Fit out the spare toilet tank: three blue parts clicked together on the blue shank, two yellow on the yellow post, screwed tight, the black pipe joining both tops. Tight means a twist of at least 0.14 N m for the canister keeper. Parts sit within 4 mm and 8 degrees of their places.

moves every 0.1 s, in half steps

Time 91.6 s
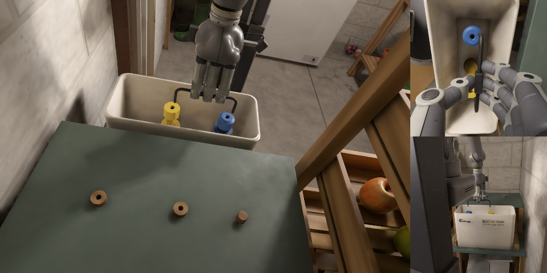C549 R519604374500600495494495400008t500484676i530512678m500515678r470512678e534447420

R495512512
R496516514
R495518512
R497518509499500503500
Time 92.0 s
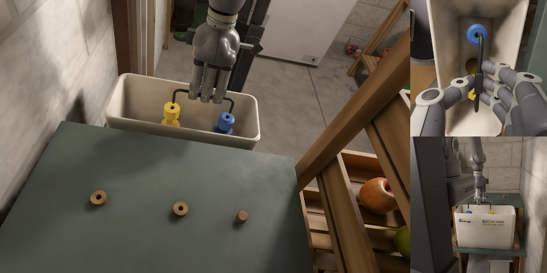C549 R518607376500600495494495400008t500484676i530512678m500515678r470512678e532448418

R498514507
R501512502500498500500
R500512500
R500512500
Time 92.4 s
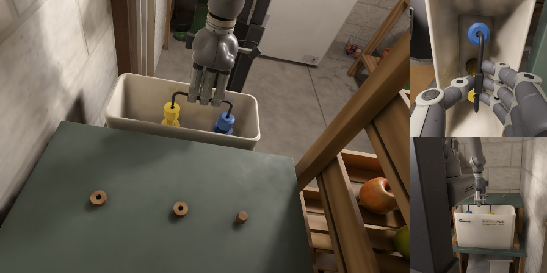C549 R518611377499600494495494400008t500484676i530512678m500515678r470512678e531450416

R500510500
R500510500
R500512500
R500514500
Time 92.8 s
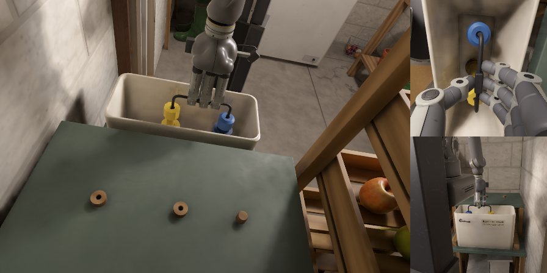C549 R518613377499600494495494400008t500484676i530512678m500515678r470512678e531452414

R500514500t500518492i500490496m500488495r500489495
R500510500
hold
R503502501
hold
